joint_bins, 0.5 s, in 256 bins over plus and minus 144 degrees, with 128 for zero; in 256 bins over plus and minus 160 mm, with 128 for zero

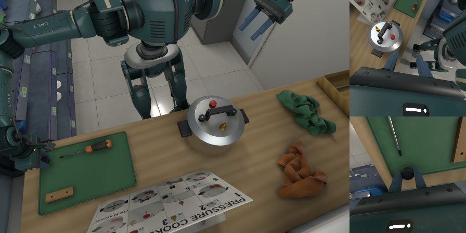R joints 101 101 -120 86 -91 71 -93, 277 -626 858, -1 0 -100, 98 -20 -1, 30. L joints 148 72 -121 119 -34 73 135, 333 183 1198, 0 -67 -74, -100 0 0, 48. Torso joints 409. Base. Camera 677 -347 1552, -41 31 -86, 51 86 7

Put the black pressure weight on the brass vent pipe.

131 128 135 142 125 138 142 0 128 128 128 128 128 128 128 111 127 128 128 128
